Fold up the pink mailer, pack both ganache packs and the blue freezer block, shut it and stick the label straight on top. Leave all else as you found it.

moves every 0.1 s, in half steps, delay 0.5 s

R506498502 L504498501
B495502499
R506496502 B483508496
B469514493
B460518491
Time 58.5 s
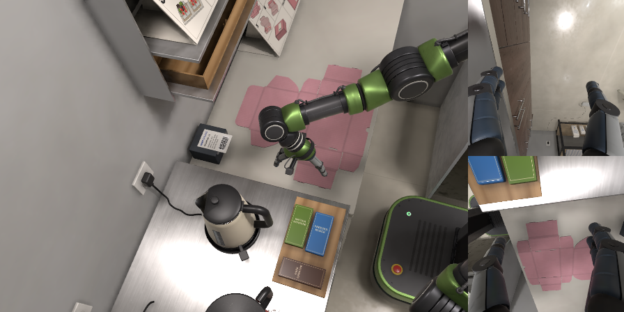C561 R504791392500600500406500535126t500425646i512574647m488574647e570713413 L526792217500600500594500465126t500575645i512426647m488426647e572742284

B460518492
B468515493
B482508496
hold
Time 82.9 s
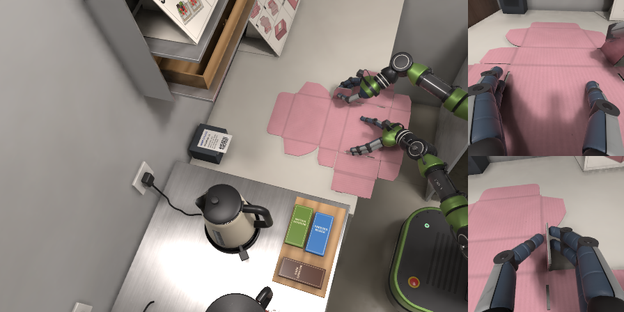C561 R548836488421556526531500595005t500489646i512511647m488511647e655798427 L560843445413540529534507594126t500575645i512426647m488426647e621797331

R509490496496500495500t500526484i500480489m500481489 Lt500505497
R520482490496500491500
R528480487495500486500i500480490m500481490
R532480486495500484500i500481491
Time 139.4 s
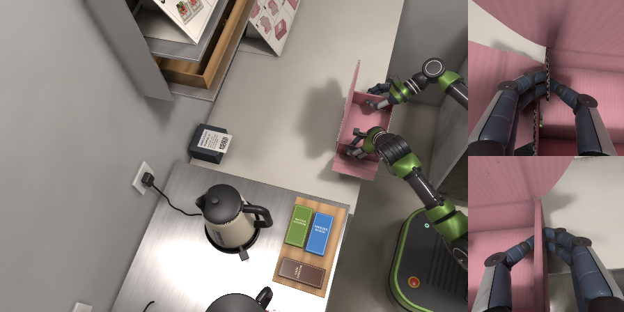C561 R572836480424559528534500594003t500482642i512502645m488503645e669800410 L550836427446582519533500594000t500509644i512494646m488496644e617798326

R500536490
R500518490 Lt500480490m500519489
R500506490
R500504490502498503500
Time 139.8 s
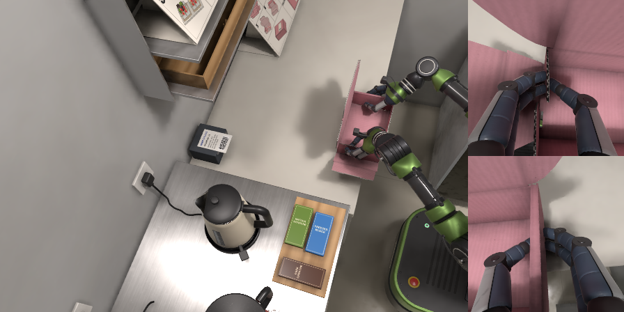C561 R572841480430566526534500594003t500482642i512502645m488502644e667800413 L550836427446582519533500594000t500509644i512494646m488496644e617798326

R500504490
hold
hold
R500506493 L502510496t500488494i500513494m500511494
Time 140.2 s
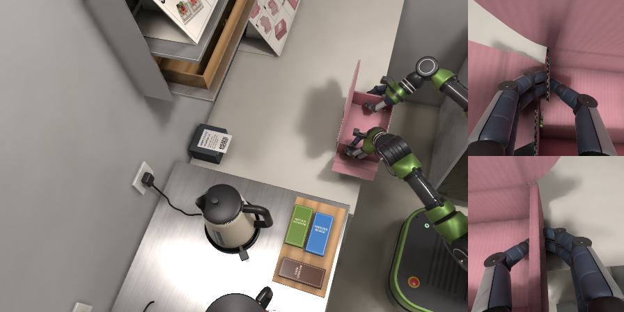C561 R572841480430567525534500594003t500482642i512502645m488502644e667800413 L550836427446582519533500594000t500509644i512494646m488496644e617798326

R499506496 L502506496t500498499i500502499m500502499
L503502498t500501500i500499500m500499500
L506492495t500502500i500498500m500498500
R500504497 L529452489t500503500i500497500m500497500
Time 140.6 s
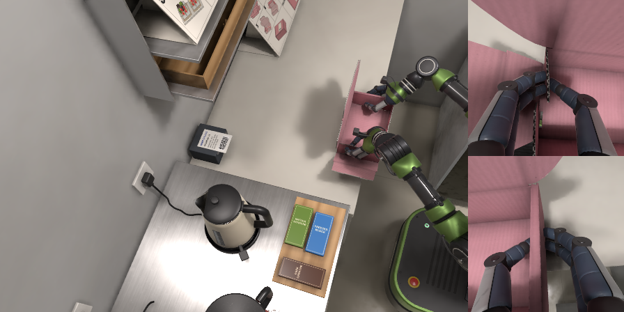C561 R572841480430567525534500594004t500482642i512503645m488503645e668800413 L550836428446582519533500594000t500509644i512494646m488496644e617798326

L552410477498506504500t500506500i500492500m500493500
L563386451489526518500t500516500i500483500m500483501
L556388424473550534500t500523501i500477501m500475502
L537402394463564544500t500527501i500473501m500470502
L516420377457568546500t500528500i500472500m500470501
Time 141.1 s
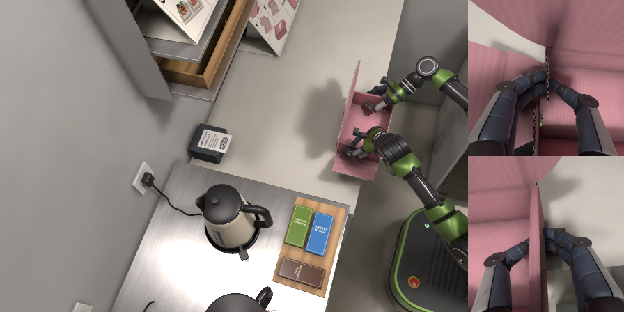C561 R572841480430567525533500594004t500482642i512502645m488502644e668800413 L550835427447583518533500594002t500511645i512491646m488494645e617798325

L485444365452564540500t500527500i500472500m500471500
L457468366449558532500t500518499i500480499
L429492371447554522500t500510500
L414514385447548512500
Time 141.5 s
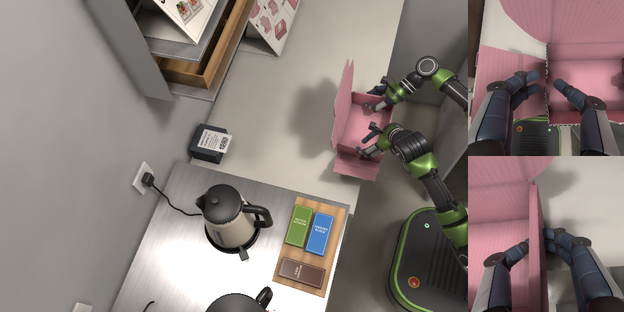C561 R572841480430567525533500594004t500482642i512502645m488502644e668800413 L560816418440577522550514586037t500529645i512474647m488476646e623800317

L413540428453540500500t500501500
L421562473462528488500
L435566506473518487500
L447556516483508490500
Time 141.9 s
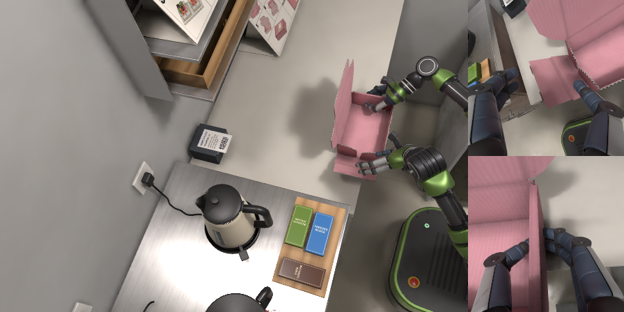C561 R572841480430567525533500594004t500482642i512502645m488502644e667800413 L558806398433569527569545558093t500556646i512446647m488447647e626800310

L454542519
L458530521
L472518523
L490506524504494499500
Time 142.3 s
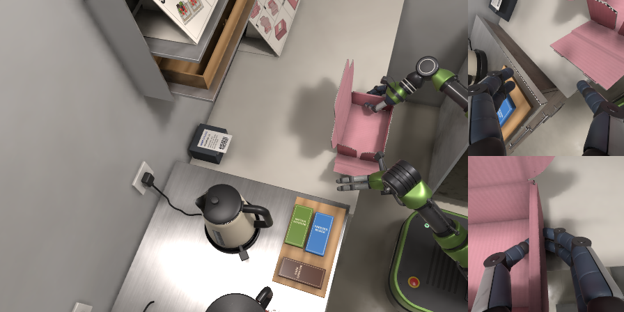C561 R572841480430567525533500594004t500482642i512502645m488502644e668800413 L542814384439576523579557521100t500559645i512442646m488443647e618799317

L503482528524468492500
L506460532548436485500
L512452536565414477500
L517460540571406475500
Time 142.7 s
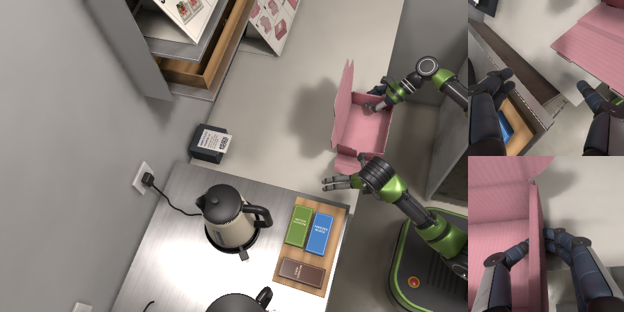C561 R572841480430567525533500594004t500482642i512502645m488502644e668800413 L534821387442579521581556516100t500559645i512442646m488443647e614798321

L527474547573404474500
L532490558570410477500
L535520568548438485500
L532546571525470494500
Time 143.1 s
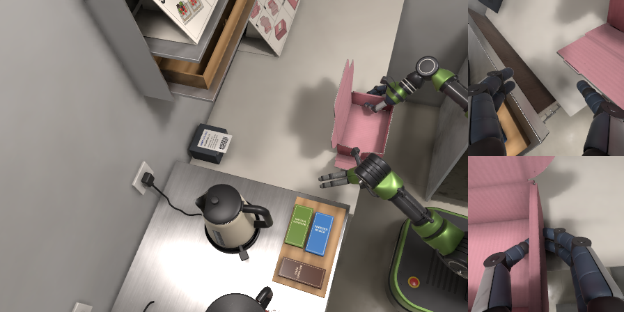C561 R572841480430567525533500594004t500482642i512502645m488502644e668800413 L533819392441579520579550536100t500559645i512442646m488443647e612798322

L523542555
L513522535
L510504525
L509500523
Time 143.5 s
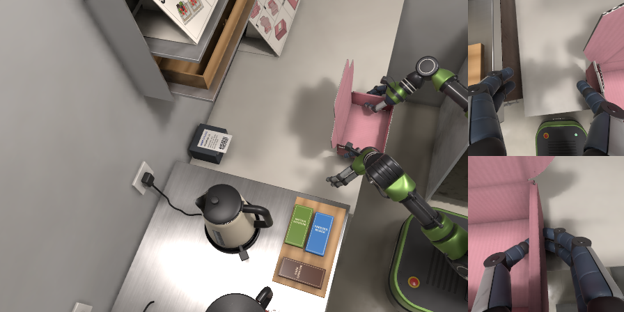C561 R572841480430567525533500594004t500482642i512502645m488502644e668800413 L537814401442579520546511588100t500559645i512442646m488443647e618799318

L512504526
L513508528t500504500
L513514528t500507499
L512518523t500510499
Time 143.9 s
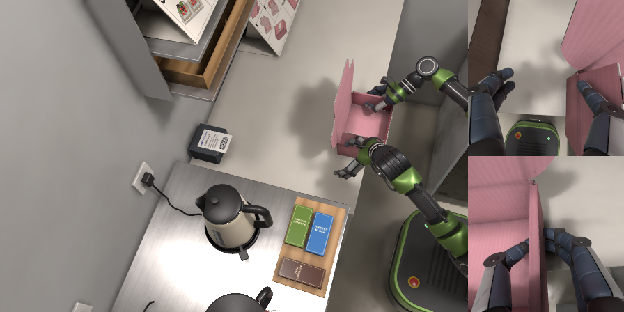C561 R572841480430567525533500594004t500482642i512502645m488502644e668800413 L541820412442579520533500594099t500558646i512442646m488443647e619799319

L509514516t500512498
Lt500512498
Lt500510498
hold
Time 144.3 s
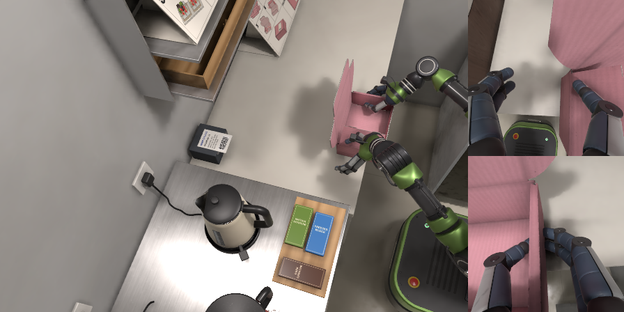C561 R572841480430567525533500594004t500482642i512502645m488502644e668800413 L542820415442579521533500594093t500552646i512442646m488443647e619799320

hold
Lt500502500
Lt500501500
Lt500499500
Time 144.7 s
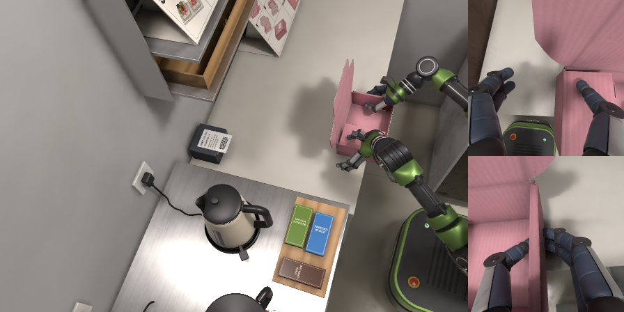C561 R572841480430567525533500594004t500482642i512502645m488502644e668800413 L544822418442578521533500594100t500559645i512442646m488443647e618799321

Lt500498500
Lt500497500
L500500500i500502501m500501500
Rt500518493i500483491m500484492 L502502506t500488501i500511500m500510500
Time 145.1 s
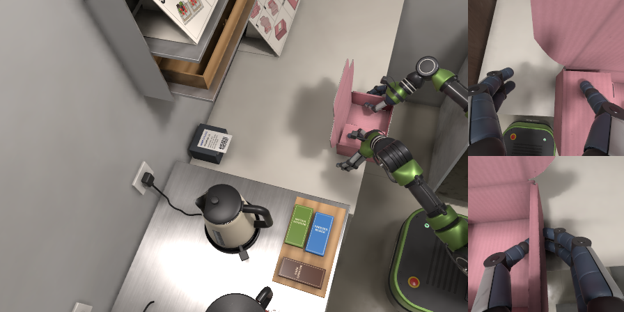C561 R572841480430567525533500594004t500482642i512502645m488502644e668800413 L544823419442579521534500594105t500564645i512442646m488443647e618799321

L506504515t500485501i500512500m500511500
L508506521t500486501i500511500m500511500
L510506525t500487500i500512500m500512500
L509508526t500488500i500512500m500512500
